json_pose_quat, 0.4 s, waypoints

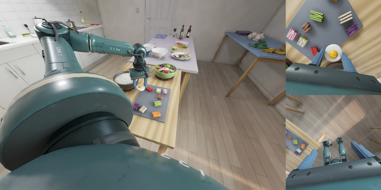R 410 -73 350, 0 0 -100, 0 -100 0, 110. L 345 451 99, 2 0 -100, -94 35 -2, 54. Base. Head 53 43. Camera 79 66 463, 44 59 -68, 80 -60 0
{"right": {"position": [0.410, -0.073, 0.350], "rotation": [0.000, -1.000, 0.000, 0.000], "gripper": 0.110}, "left": {"position": [0.345, 0.451, 0.099], "rotation": [0.006, -0.572, 0.820, -0.005], "gripper": 0.054}, "base": [0.000, 0.000, 0.000], "head": [0.932, 0.751]}

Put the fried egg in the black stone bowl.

{"left": {"position": [0.343, 0.579, 0.126], "rotation": [0.003, -0.749, 0.663, -0.005], "gripper": 0.053}}
